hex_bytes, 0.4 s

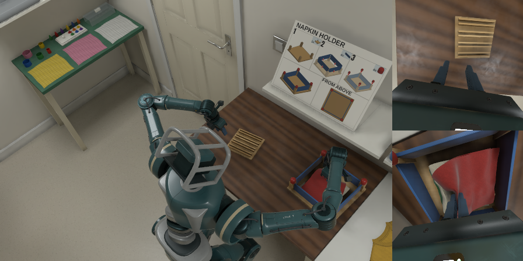R 406 1519 839, -1 100 0, -78 0 -63, 5. L -78 1467 1136, 24 97 5, 68 -13 -72, 40. Base. Camera 2369, -11 78 61, 99 14 0

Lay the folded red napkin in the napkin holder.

7FC747868800800800F11800800800800800800A38800800800
